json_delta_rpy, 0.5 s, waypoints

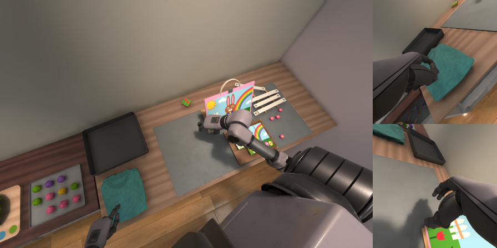R 310 -277 119, 0 0 -100, 84 54 0, 60, tips 15 9 124, 24 84 125, 5 84 125, -11 40 66, -27 38 59. L 259 329 94, -1 0 -100, -85 53 1, 0, tips 33 -78 94, 26 -110 122, 5 -40 64, -11 -37 58, -27 -36 54. Base. Head -39 69. Camera 203 -36 827, 28 -23 -93, -63 -77 0

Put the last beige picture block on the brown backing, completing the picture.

{"right": {"position": {"x": 117.1, "y": 14.9, "z": 49.4}, "rotation": {"roll": 0.1, "pitch": 0.0, "yaw": -25.9}, "thumb": {"thumb_x": 0.1, "thumb_y": 0.1, "thumb_z": 0.0}, "index": {"index_x": 0.4, "index_y": 0.1, "index_z": 0.0}, "middle": {"middle_x": 0.0, "middle_y": 0.4, "middle_z": 0.0}, "ring": {"ring_x": 0.0, "ring_y": 0.0, "ring_z": 0.1}, "little": {"little_x": -0.1, "little_y": 0.0, "little_z": 0.1}}, "left": {"position": {"x": 0.5, "y": 0.1, "z": 0.2}, "rotation": {"roll": -0.1, "pitch": 0.0, "yaw": 0.0}, "thumb": {"thumb_x": -0.5, "thumb_y": -0.6, "thumb_z": -0.6}, "index": {"index_x": 0.2, "index_y": 0.7, "index_z": -0.1}, "middle": {"middle_x": 0.0, "middle_y": 0.4, "middle_z": -0.1}, "ring": {"ring_x": 0.0, "ring_y": 0.1, "ring_z": 0.5}, "little": {"little_x": 0.2, "little_y": 0.5, "little_z": 0.5}}, "base": {"forward": -0.4, "left": -0.2, "turn_left": 0.0}, "head": {"pan": 0.2, "tilt": 0.0}}
